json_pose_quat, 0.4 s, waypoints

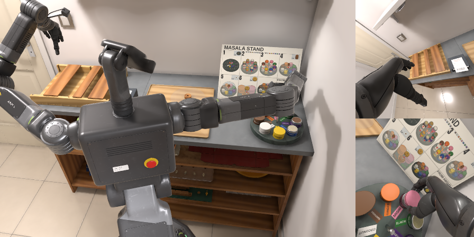R 317 -742 88, -5 1 -100, 99 -10 -5, 44, tips 15 17 124, 25 75 125, 6 77 125, -10 43 56, -22 42 51. L 494 242 466, 0 0 -100, -100 2 0, 96, tips 15 12 123, 21 -106 124, 4 -106 125, -13 -107 122, -28 -104 102. Base. Camera -759 -55 1053, 74 -12 -66, -20 -98 -5
{"right": {"position": [0.317, -0.742, 0.088], "rotation": [0.022, -0.741, -0.671, 0.017], "gripper": 0.044, "thumb": [0.015, 0.017, 0.124], "index": [0.025, 0.075, 0.125], "middle": [0.006, 0.077, 0.125], "ring": [-0.010, 0.043, 0.056], "little": [-0.022, 0.042, 0.051]}, "left": {"position": [0.494, 0.242, 0.466], "rotation": [0.002, -0.700, 0.714, -0.002], "gripper": 0.096, "thumb": [0.015, 0.012, 0.123], "index": [0.021, -0.106, 0.124], "middle": [0.004, -0.106, 0.125], "ring": [-0.013, -0.107, 0.122], "little": [-0.028, -0.104, 0.102]}, "base": [0.000, 0.000, 0.000]}

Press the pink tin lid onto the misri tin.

{"right": {"position": [0.318, -0.744, 0.086], "rotation": [0.020, -0.742, -0.670, 0.019], "gripper": 0.029, "thumb": [0.018, 0.047, 0.116], "index": [0.022, 0.060, 0.122], "middle": [0.005, 0.060, 0.120], "ring": [-0.011, 0.043, 0.056], "little": [-0.021, 0.041, 0.051]}, "left": {"position": [0.493, 0.242, 0.466]}}
